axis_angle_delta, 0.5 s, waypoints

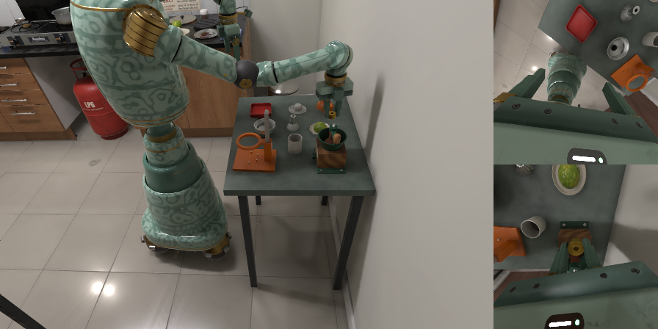R 589 -385 924, 2 -1 -100, 98 -18 2, 27. L 347 -33 1056, 0 0 -100, 0 -100 0, 110. Base. Camera 44 -1177 1546, 20 72 -67, 94 -33 -8

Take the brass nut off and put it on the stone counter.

right position: -2.4 7.1 -8.2; rotation: -0.03 0.03 -1.00 3.4; gripper: 0.0
left position: 0.0 0.0 0.0
base: 0.0 0.0 0.0
